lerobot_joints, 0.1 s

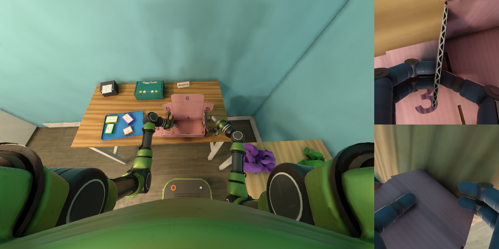R joints 12 -13 104 72 -47 110, 527 -167 67, 47 41 -78, -71 -35 -61, 57, tips 0 -38 136, 12 37 136, -12 36 136. L joints 0 5 87 47 -84 58, 568 119 8, 45 -16 -88, -34 -94 0, 0, tips 0 7 127, 12 -8 129, -12 -8 129. Torso joints 640. Base. Head 0 61. Camera 96 -1 848, 49 0 -87, 0 -100 0
{"right_j1.pos": 12.1, "right_j2.pos": -12.7, "right_j3.pos": 104.2, "right_j4.pos": 72.5, "right_j5.pos": -47.0, "right_j6.pos": 110.4, "right_grip.pos": 45, "right_thumb_x.pos": 0.0, "right_thumb_y.pos": -37.6, "right_thumb_z.pos": 136.5, "right_index_x.pos": 11.5, "right_index_y.pos": 36.5, "right_index_z.pos": 136.3, "right_middle_x.pos": -11.5, "right_middle_y.pos": 36.4, "right_middle_z.pos": 136.3, "left_j1.pos": 0.2, "left_j2.pos": 4.7, "left_j3.pos": 87.1, "left_j4.pos": 47.3, "left_j5.pos": -84.0, "left_j6.pos": 57.7, "left_grip.pos": 0, "left_thumb_x.pos": 0.0, "left_thumb_y.pos": 6.8, "left_thumb_z.pos": 127.4, "left_index_x.pos": 11.5, "left_index_y.pos": -7.7, "left_index_z.pos": 128.8, "left_middle_x.pos": -11.5, "left_middle_y.pos": -8.1, "left_middle_z.pos": 128.7, "t1.pos": 639.5, "forward.pos": 0.0, "left.pos": 0.0, "turn_left.pos": 0.0, "pan.pos": 0.0, "tilt.pos": 60.8}

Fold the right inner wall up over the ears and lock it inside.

{"right_j1.pos": 5.7, "right_j2.pos": -13.7, "right_j3.pos": 105.7, "right_j4.pos": 71.8, "right_j5.pos": -43.0, "right_j6.pos": 107.1, "right_grip.pos": 49, "right_thumb_x.pos": 0.0, "right_thumb_y.pos": -41.1, "right_thumb_z.pos": 139.7, "right_index_x.pos": 11.5, "right_index_y.pos": 37.6, "right_index_z.pos": 137.7, "right_middle_x.pos": -11.5, "right_middle_y.pos": 37.8, "right_middle_z.pos": 138.6, "left_j1.pos": 0.2, "left_j2.pos": 4.9, "left_j3.pos": 85.8, "left_j4.pos": 47.6, "left_j5.pos": -83.7, "left_j6.pos": 57.3, "left_grip.pos": 0, "left_thumb_x.pos": 0.0, "left_thumb_y.pos": -1.5, "left_thumb_z.pos": 122.8, "left_index_x.pos": 11.5, "left_index_y.pos": -1.3, "left_index_z.pos": 125.9, "left_middle_x.pos": -11.5, "left_middle_y.pos": -0.5, "left_middle_z.pos": 126.1, "t1.pos": 639.1, "forward.pos": 0.0, "left.pos": 0.0, "turn_left.pos": 0.0, "pan.pos": -0.1, "tilt.pos": 60.8}
